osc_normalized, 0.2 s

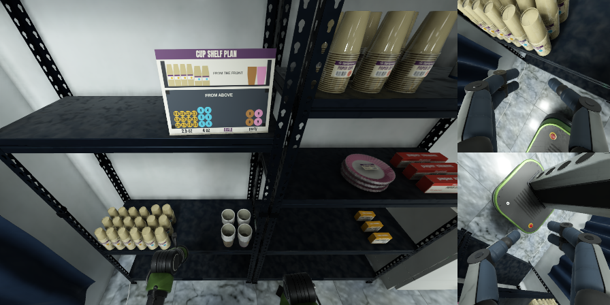R 225 -176 742, -44 29 -85, -69 50 52, 44, tips 0 -31 145, 12 30 147, -12 30 146. L 461 272 740, 36 53 -77, 39 -84 -39, 47, tips 0 33 145, 12 -31 146, -12 -31 147. Base. Head 0 38. Camera 118 0 1597, 79 0 -62, 0 -100 0

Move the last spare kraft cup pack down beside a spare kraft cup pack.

[-0.002, -0.001, 0.000, 0.000, 0.000, 0.000, 0.31, 0.000, 0.000, 0.000, 0.000, 0.000, 0.000, 0.000, 0.000, 0.000, -0.188, -0.150, -0.043, -0.013, 0.042, -0.194, 0.25, 0.000, 0.000, 0.000, 0.000, 0.000, 0.000, 0.000, 0.000, 0.000, 0.000, 0.000, 0.000, 0.000, 0.000]
